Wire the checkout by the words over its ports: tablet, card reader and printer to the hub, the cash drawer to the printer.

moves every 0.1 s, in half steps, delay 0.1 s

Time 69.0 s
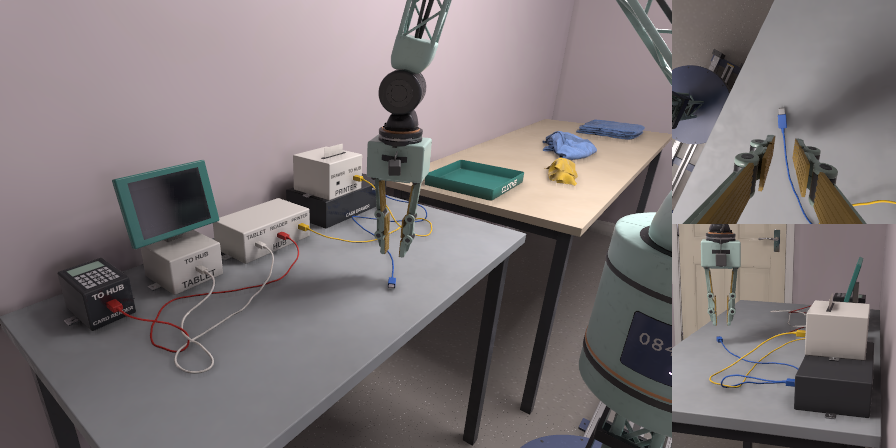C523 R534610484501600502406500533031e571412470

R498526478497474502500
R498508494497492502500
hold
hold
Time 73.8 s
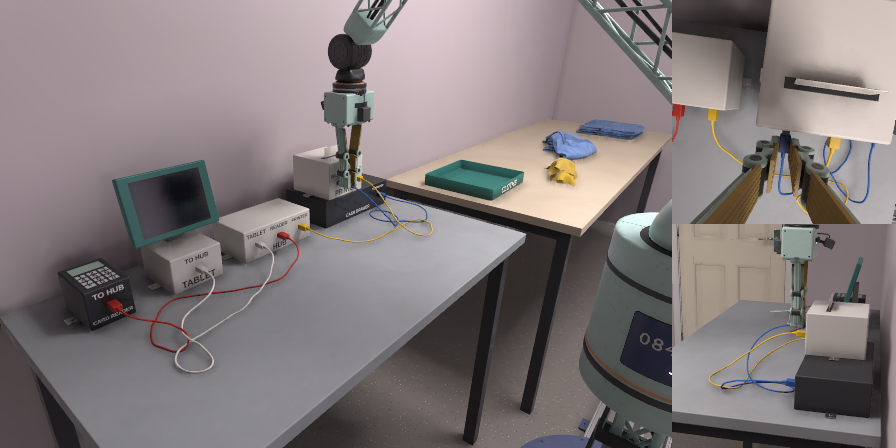C523 R510593560500600500566500575016e575426507

R491502508
R491500508
R491500508
R489500509
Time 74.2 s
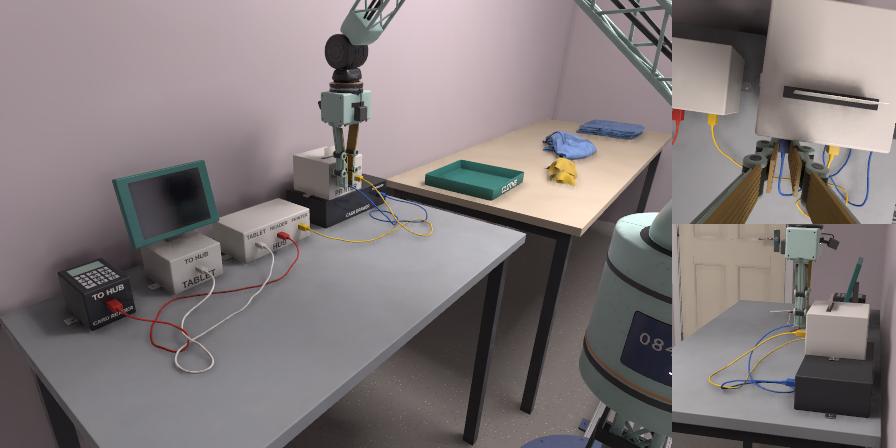C523 R508594562501600500566500575016e574428508

R489500509
R488500510
R486500511
R486500511
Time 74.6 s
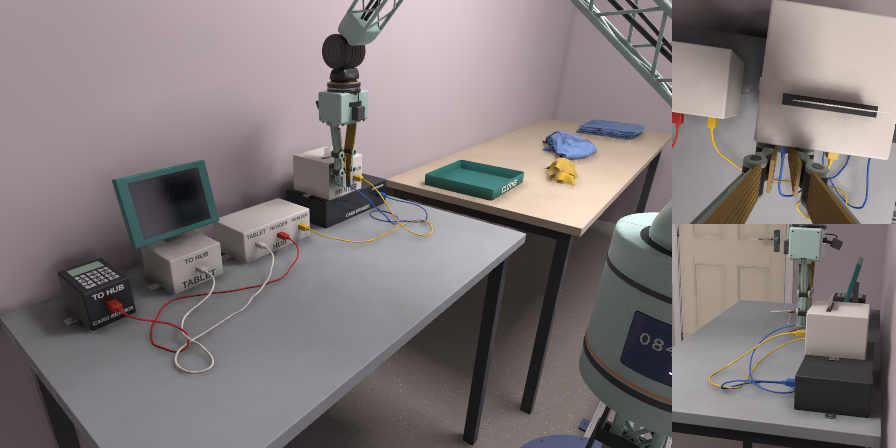C523 R507594563501600499566500575016e573429509

hold
R491500508502500503500
R494500506
R498500501
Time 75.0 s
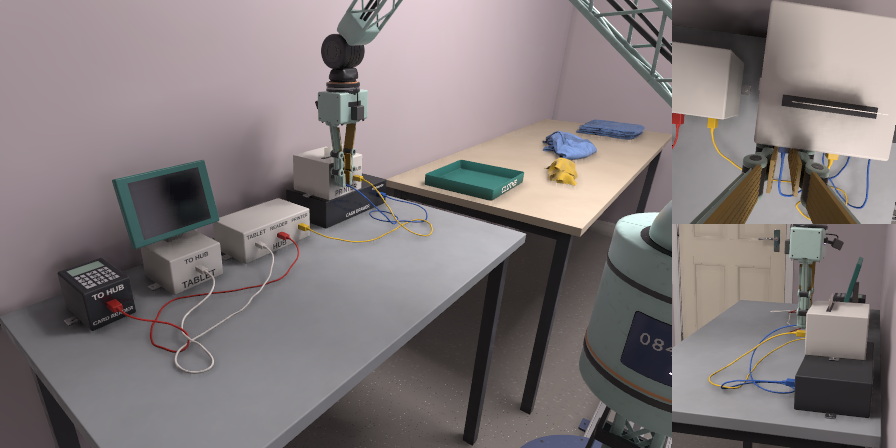C523 R507594563501600499566500575016e573429509

R502500499
hold
hold
R502500499500500500515
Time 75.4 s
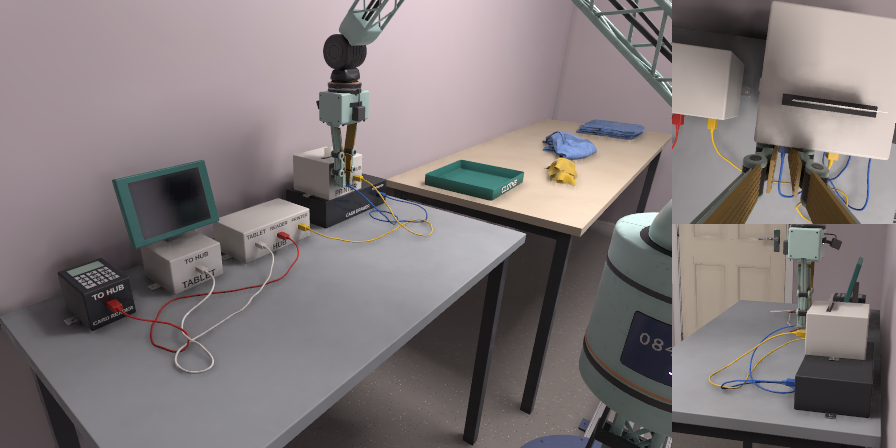C523 R507594563500600500566500575016e574428509

hold
hold
hold
R507488493500500500529
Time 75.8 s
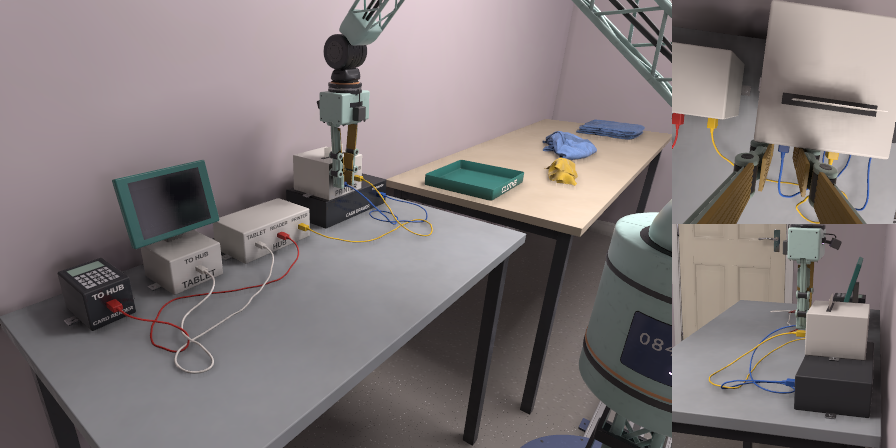C523 R507594563500600500566500575031e574428509

R521470481
R535454470
R544450462
R550452456
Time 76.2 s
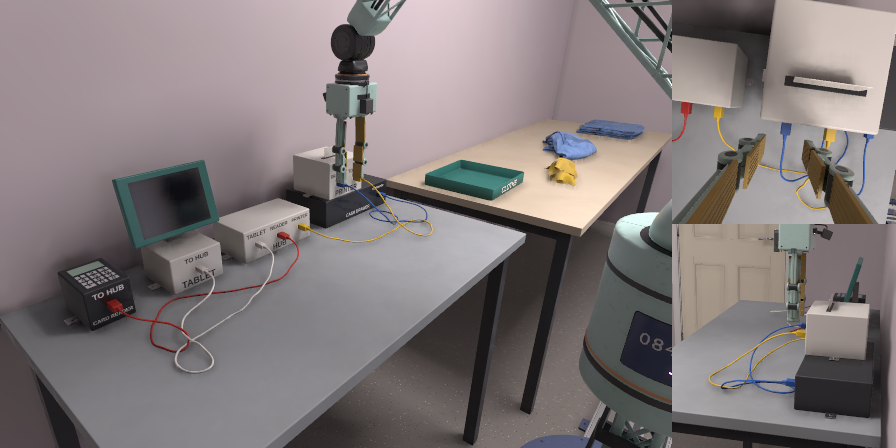C523 R512587558499600501566500575060e578422505

R553454454
R553456454
R555456452
R550462456
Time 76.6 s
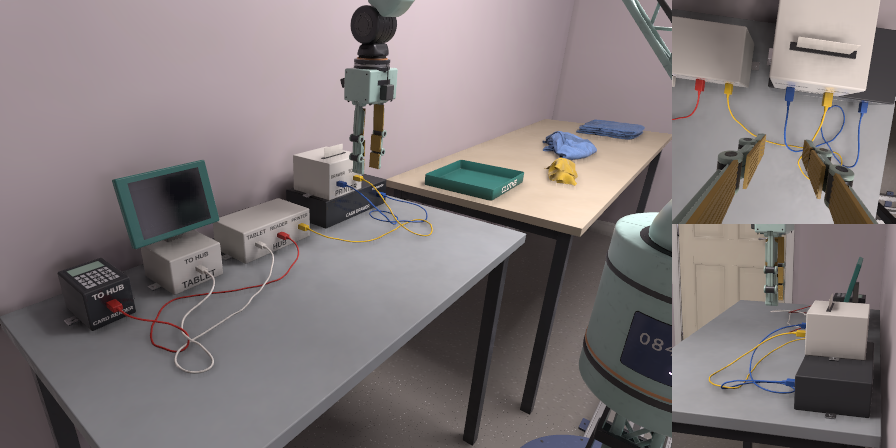C523 R524577548499600501566500575060e589410496

R541470464
R525482476
R512492490
hold
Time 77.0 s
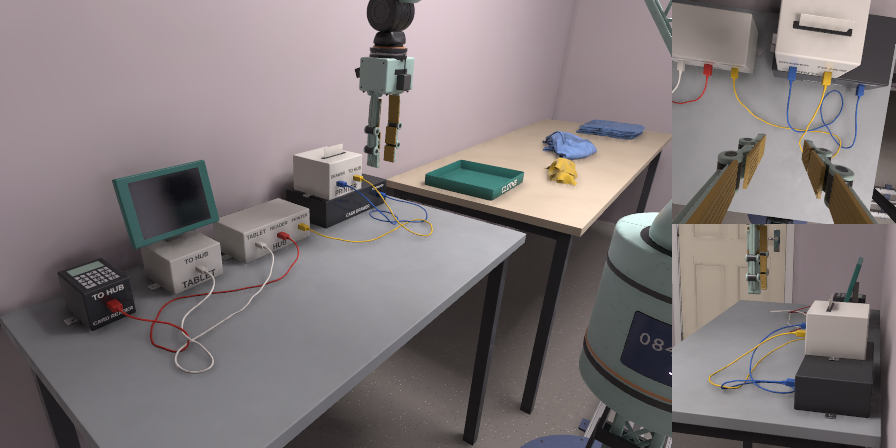C523 R532571541499600501566500575060e597402489

R498500501
hold
hold
hold
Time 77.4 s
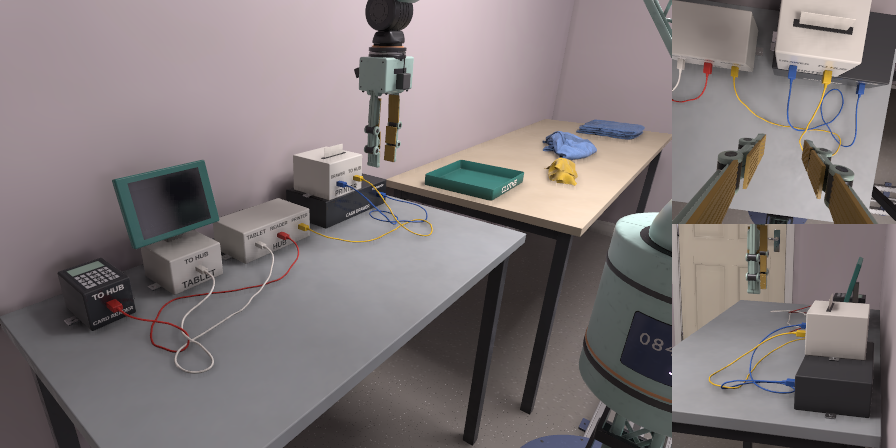C523 R531571541500600500566500575060e597403489

hold
hold
hold
hold
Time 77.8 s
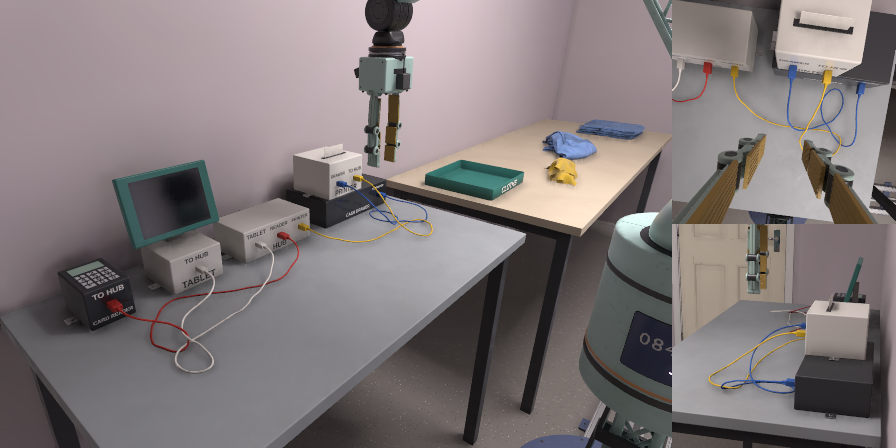C523 R531571541500600500566500575060e597403489

hold
hold
hold
hold
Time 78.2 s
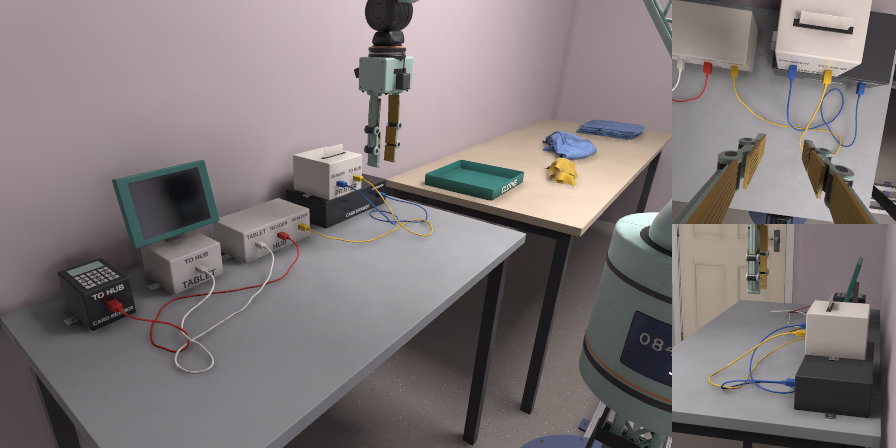C523 R531571541500600500566500575060e597403489

done
